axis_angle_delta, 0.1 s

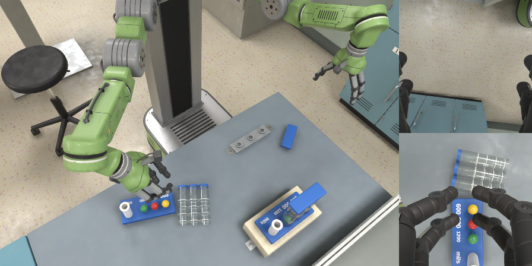R 542 -444 145, 19 47 -86, 93 -38 -1, 15, tips 19 -15 146, 18 15 146, -18 16 147, -18 -16 147. L 574 239 97, 3 -2 -100, -100 -7 -3, 126, tips 18 74 147, 18 -74 147, -18 -74 147, -18 74 147. Camera 863 -557 867, -45 33 -83, 59 81 0

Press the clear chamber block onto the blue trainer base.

right position: -0.1 -3.4 -0.3; rotation: -0.28 -0.37 -0.89 0.9; gripper: 1.5; index: 0.0 0.1 0.0; middle: 0.0 0.0 0.0; ring: 0.0 0.0 0.0
left position: 0.0 0.0 0.0; rotation: -0.05 0.99 -0.10 0.1
